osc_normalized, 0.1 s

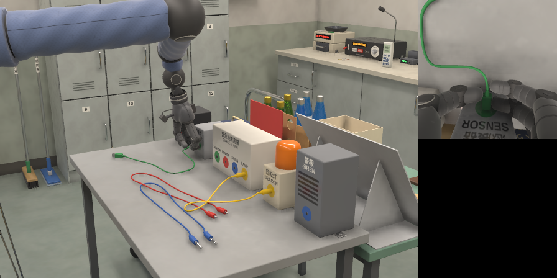R 811 10 39, 20 -2 -98, 1 100 -2, 11, tips 0 -19 158, 15 13 159, -15 18 159. Camera 86 -1568 620, 43 85 -30, 89 -46 -2

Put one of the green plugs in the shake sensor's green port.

[0.000, 0.000, 0.000, 0.000, 0.000, 0.000, 0.68, 0.000, -0.007, 0.000, 0.000, -0.006, 0.001, 0.000, 0.000, 0.000]
